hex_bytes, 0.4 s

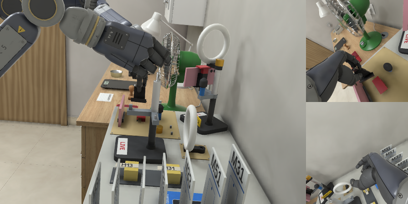R 17 127 597, 51 50 70, 81 0 -59, 23, tips 15 20 125, 15 73 126, 7 44 74, -10 40 66, -21 39 59. L -20 338 1042, 0 100 1, -18 1 -98, 12, tips 15 -33 124, 24 -60 125, 6 -60 125, -10 -42 57, -22 -41 51. Camera 453, 3 35 94, 100 -9 0

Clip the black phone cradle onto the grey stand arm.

800800800800800800C17800800800800800800800800800800800800800800800861B0060E80080DB86FFF8008008008008008008008008008057EA7F7800800800
